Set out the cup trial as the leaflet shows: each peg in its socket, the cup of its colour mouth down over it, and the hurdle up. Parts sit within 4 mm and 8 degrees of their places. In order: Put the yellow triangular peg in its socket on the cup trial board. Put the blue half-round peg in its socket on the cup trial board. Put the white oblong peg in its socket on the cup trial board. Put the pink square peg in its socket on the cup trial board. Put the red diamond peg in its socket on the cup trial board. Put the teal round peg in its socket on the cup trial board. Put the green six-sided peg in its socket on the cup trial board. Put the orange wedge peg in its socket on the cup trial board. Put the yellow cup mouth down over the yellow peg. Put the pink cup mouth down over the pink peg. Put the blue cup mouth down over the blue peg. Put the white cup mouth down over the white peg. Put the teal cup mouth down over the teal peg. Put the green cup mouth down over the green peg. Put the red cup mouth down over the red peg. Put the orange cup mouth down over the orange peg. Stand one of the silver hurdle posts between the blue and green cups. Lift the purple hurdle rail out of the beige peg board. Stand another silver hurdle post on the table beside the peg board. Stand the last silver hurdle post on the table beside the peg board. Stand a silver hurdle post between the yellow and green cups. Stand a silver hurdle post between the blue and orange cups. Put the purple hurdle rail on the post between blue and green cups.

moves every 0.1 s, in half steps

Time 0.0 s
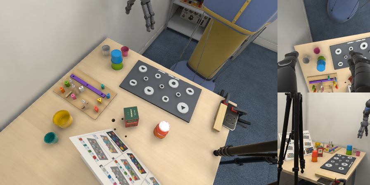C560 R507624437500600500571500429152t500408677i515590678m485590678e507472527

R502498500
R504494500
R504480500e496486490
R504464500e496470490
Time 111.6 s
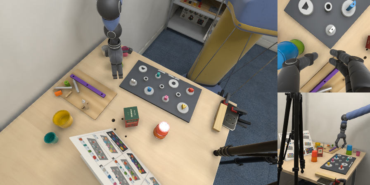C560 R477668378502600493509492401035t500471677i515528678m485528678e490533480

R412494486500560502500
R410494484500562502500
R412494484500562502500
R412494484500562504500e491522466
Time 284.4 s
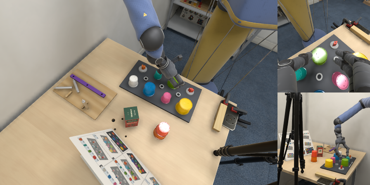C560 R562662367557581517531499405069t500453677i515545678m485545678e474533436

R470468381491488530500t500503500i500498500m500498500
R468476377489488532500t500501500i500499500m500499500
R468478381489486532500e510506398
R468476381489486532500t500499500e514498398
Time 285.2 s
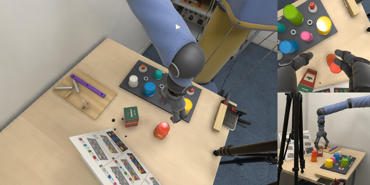C560 R545653314513599507548500412067t500455677i515544678m485544678e480535395

R478506416486490524500
R485516444490494516500
R493518474494498510500
R498516492
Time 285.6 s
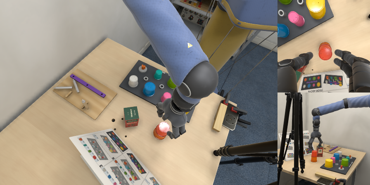C560 R541656301501600501552501414067t500455677i515544678m485544678e484536384

hold
hold
hold
R504498502
hold
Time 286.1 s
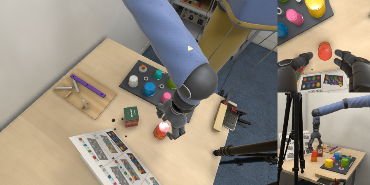C560 R541657300500600500552500414067t500455677i515544678m485544678e484537384

hold
hold
R502510500
R500526498t500504500i500496500m500496500
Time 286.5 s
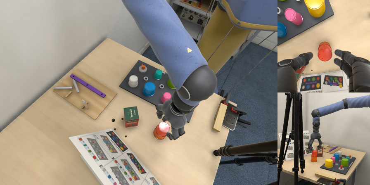C560 R541659300500600500552500414067t500455677i515544678m485544678e484537383

R500538496t500505500i500495500m500495500
R500540498t500505500i500495500m500495500
R502530500t500505500i500495500m500495500
R502518502t500505500i500495500m500495500
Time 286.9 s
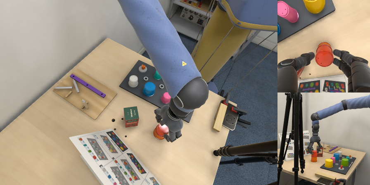C560 R540668299500600501552501414055t500461677i515538678m485538678e485540381

Rt500505500i500495500m500495500
R502498502t500506500i500495500m500495500
Rt500501500i500495500m500499500
Rt500502499i500498499m500499499
Rt500506498i500496499m500496499
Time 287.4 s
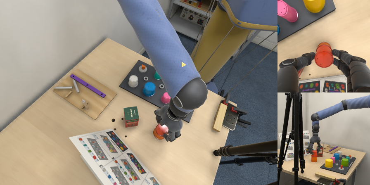C560 R540668299500600500552500414049t500463677i515534678m485536678e485541381

Rt500510497i500495498m500493498
R502494502t500510498i500494499m500493499
R502486502i500493499
R504472504
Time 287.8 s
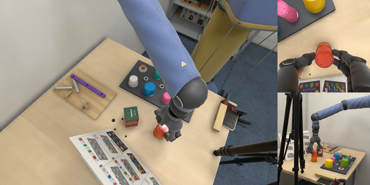C560 R540667299500600500552500414047t500465676i515534678m485535678e485541381

R516452520
R533438541i500493498
R551450567e490484524
R568474585e492490520
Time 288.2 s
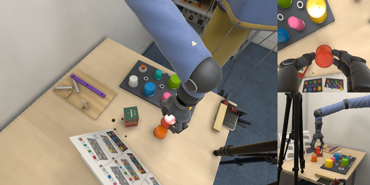C560 R547657308500600500552500414047t500465676i515534678m485535678e483537386

R574492593
R576500595
R576502595502498500500
R574502595
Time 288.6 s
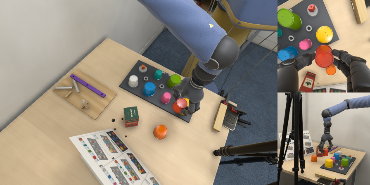C560 R563656328499600499552500415047t500465676i515534678m485535678e482538389

R576504597e502510494
R576504593e508510482
R576506593e513516472
R574514593
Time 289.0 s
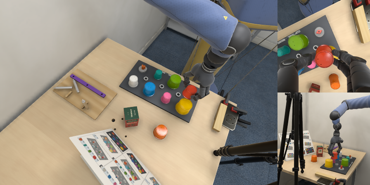C560 R580658349499600499552500415047t500465676i515534678m485535678e485541383

R564534583502500500500
R551552567
R531558539500500500500
R512554514
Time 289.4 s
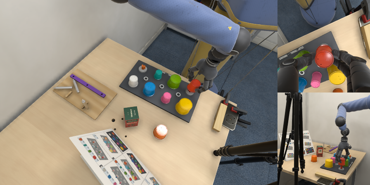C560 R591669363499600500552500415047t500465676i515534678m485535678e490552374

R502538504
R502522504
R502510502
hold
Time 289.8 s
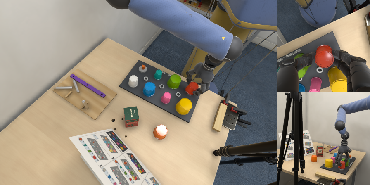C560 R591675363499600500552500415047t500465676i515534678m485535678e491556374

hold
R502496502
hold
hold
hold
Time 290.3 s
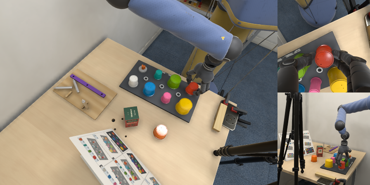C560 R591675363499600500552500415047t500465676i515534678m485535678e490555375

R502502500502500500500
R500506500502500498500e492492514
R500508500
R502508500
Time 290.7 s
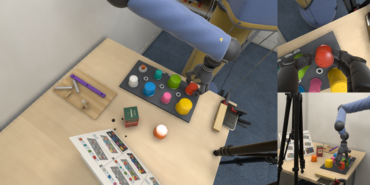C560 R590677363500600501552500415047t500465676i515534678m485535678e490555375

R502508502
R502508502
R502508502
R502508502
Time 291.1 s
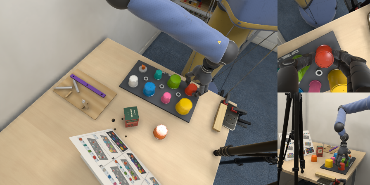C560 R591679363500600501552500415047t500465676i515534678m485535678e490556375

R502508502
R502498502
R502496502
hold
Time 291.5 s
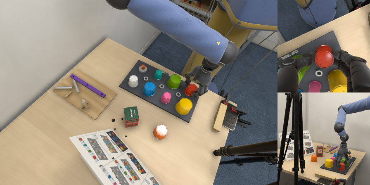C560 R590680363500600501552500415047t500465676i515533678m485535678e490557375

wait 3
Rt500508498i500494499
R502496502t500504499i500497499m500497499
Rt500499500i500501500m500501500
R502496502t500498500i500502500m500502500
Rt500497500i500503500m500503500
Rt500497500i500504500m500504500
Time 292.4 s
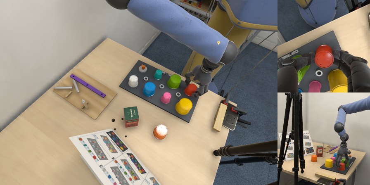C560 R590679363500600501552500415052t500462676i515536678m485537678e490557375

Rt500496500i500504500m500504500
Rm500502500
Ri500502500m500501500
hold
Rt500499500
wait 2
R504482502
